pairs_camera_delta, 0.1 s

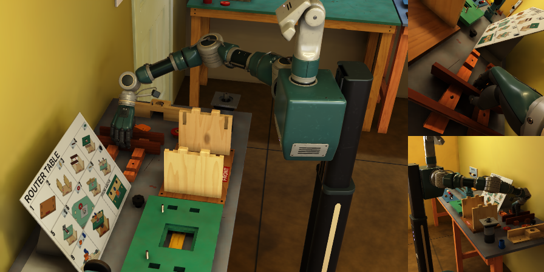R -277 25 2016, -4 83 55, -15 54 -83, 13, tips 15 32 125, 21 60 126, 4 60 125, -12 61 122, -28 63 109. Base. Camera 1172, 3 -84 -55

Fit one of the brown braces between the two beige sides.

position x=+0 y=+0 z=+0 grip=-13 thumb thumb_x=+0 thumb_y=+5 thumb_z=+0 index index_x=+0 index_y=-6 index_z=+0 middle middle_x=+0 middle_y=-3 middle_z=+0 ring ring_x=+0 ring_y=-5 ring_z=+0 little little_x=+0 little_y=-5 little_z=+0 | base forward=+0 left=+0 turn_left=+0.0
